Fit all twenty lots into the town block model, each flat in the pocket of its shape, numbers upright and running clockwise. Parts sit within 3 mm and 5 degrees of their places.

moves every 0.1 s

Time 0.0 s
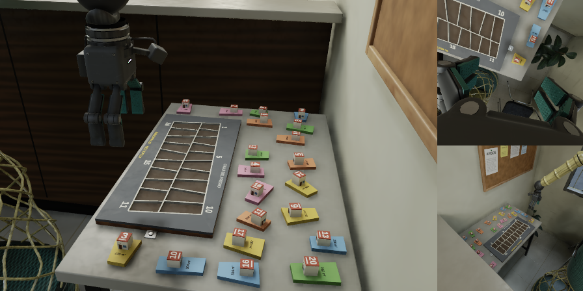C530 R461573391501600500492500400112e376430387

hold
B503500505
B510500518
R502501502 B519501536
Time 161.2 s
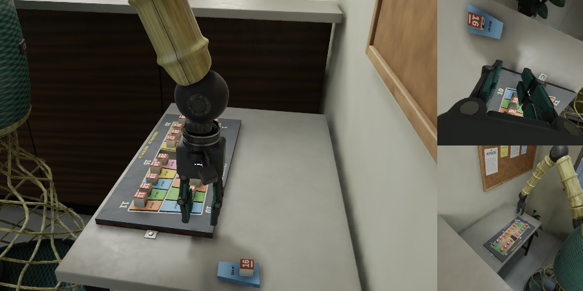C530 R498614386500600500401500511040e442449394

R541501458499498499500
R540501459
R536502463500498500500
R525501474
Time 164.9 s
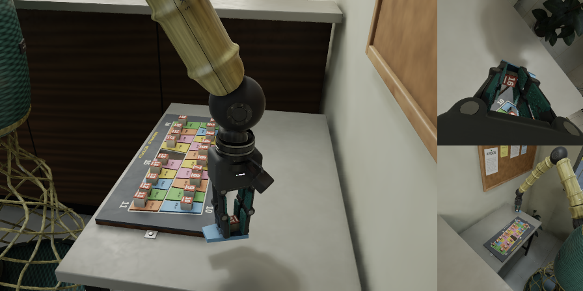C530 R508613383501600500408500460023e443457382

R476498551500456501500e492490503
R476500551501456501500e495494503
R477500551501456501500e497495504
R477499551501456500500e499495505
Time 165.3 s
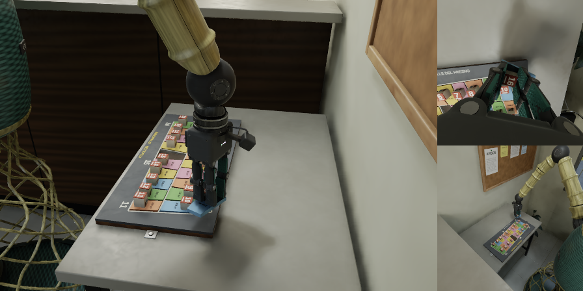C530 R499613402500600499447500415023e441453385

R476499551501456500500e500496506
R476499551501456501500
R476499550501456501500
R477499550501456500500e505500509
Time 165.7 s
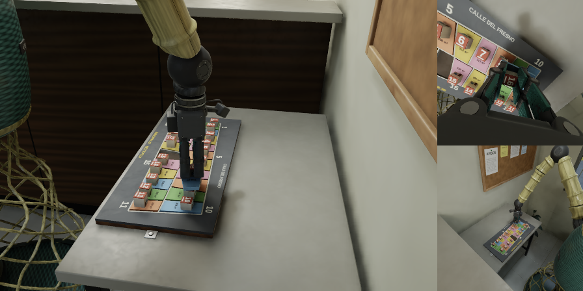C530 R487613427500600500520500402023e442451390

R477500550501456500500e507502510
R476500550501456501500e509504512
R476500551501456501500e510505513
R477499551501456500500e512505515
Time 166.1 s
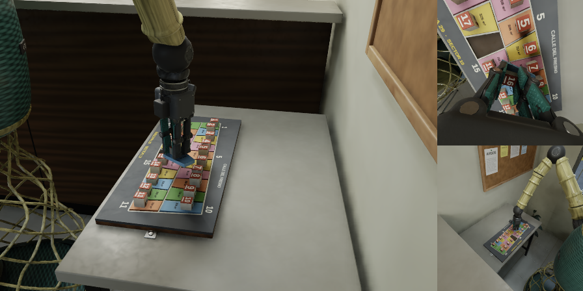C530 R476613450500600499578500437023e445452397

R477500549501458500500e513507517
R480502541501464501500e513508516
R485506532501473501500e513509516
R492513518501485500500e513510515
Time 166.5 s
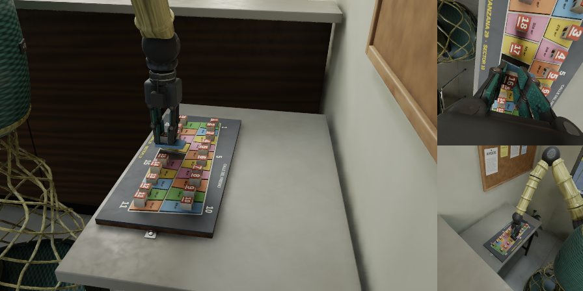C530 R469615466500600500598500482023e451454406

R497520506501494500500
R500517501
R500510500
R499504500
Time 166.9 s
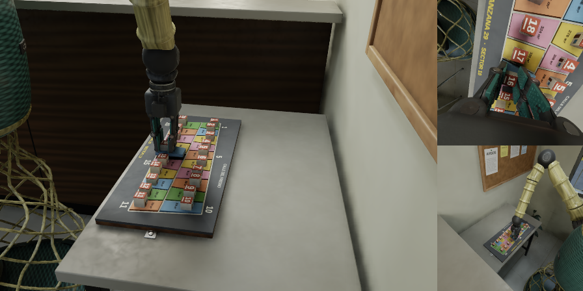C530 R468621467500600500599500484023e455458411

hold
hold
hold
hold
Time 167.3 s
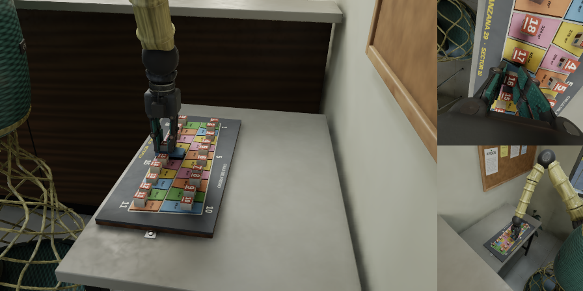C530 R468622467500600500599500484023e456458412

R501502500
R501505499
R501507499
R500506500
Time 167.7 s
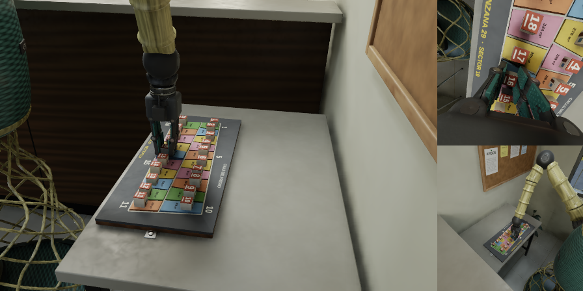C530 R469624466500600500599500484023e457459413

R500505501
R500505501
hold
hold
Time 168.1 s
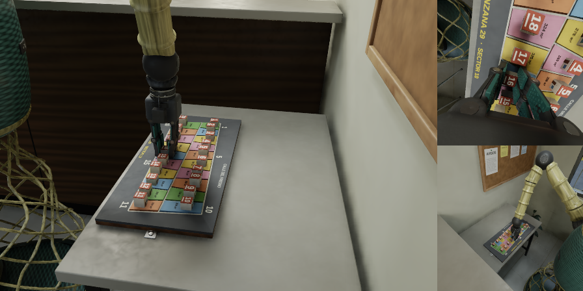C530 R468625466500600500599500484023e458460415

R500501500500500500517
hold
hold
hold
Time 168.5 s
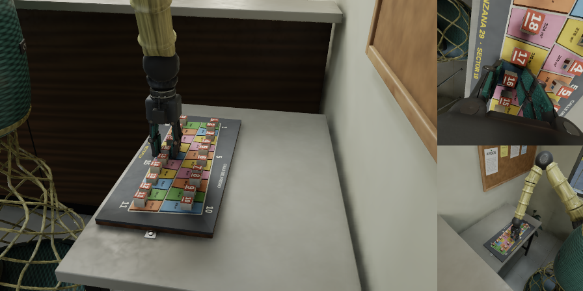C530 R469625466500600501599500484040e458460415

hold
hold
R500494500
R500486500
R500476500e487489478
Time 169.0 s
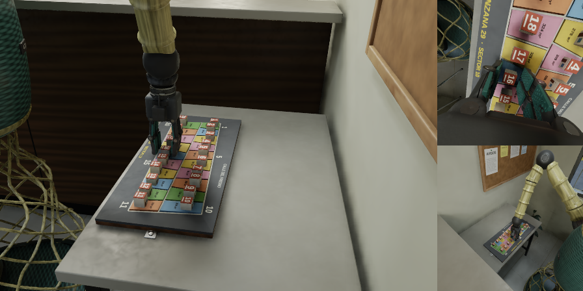C530 R469624466500600500599500484040e456458413

R499468500500500500540e482487472
R499464500500500500540e478485472
R499464500499500501540e478486473
R499464501499500501540e478487474
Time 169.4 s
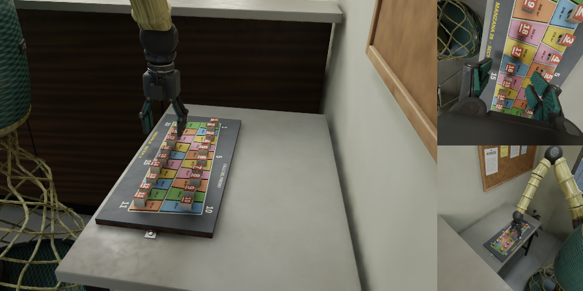C530 R468610466500600500599500484076e447452401

R498464500500500500528e477487476
R497464499e476487476
R496464499e477488478
R496467500e478490480
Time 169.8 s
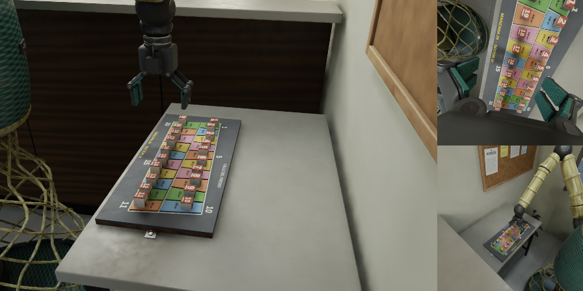C530 R467591466500600500599500484112e436446390

R497471500e480492483
R498482500
R498492500
hold
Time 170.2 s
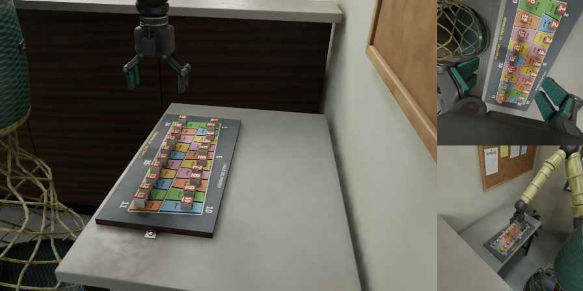C530 R466583466500600500599500484112e430443385

hold
R500500500
hold
hold
R500501500
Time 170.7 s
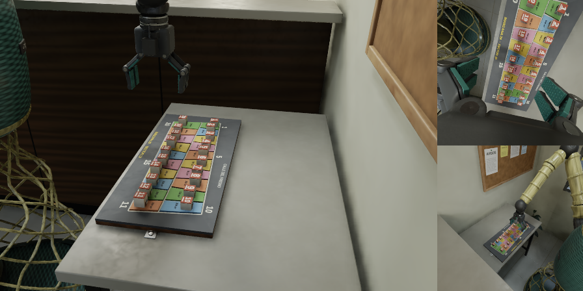C530 R466583465500600500599500484112e430443385

hold
R500500500
hold
hold
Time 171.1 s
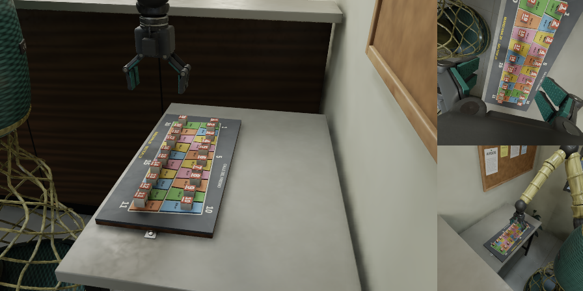C530 R466583465500600500599500484112e430444385

hold
hold
hold
hold
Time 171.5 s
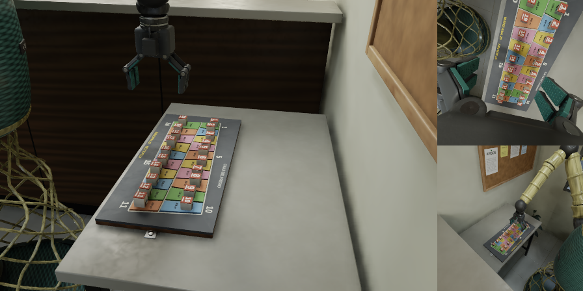C530 R466583465500600500599500484112e430444385

done
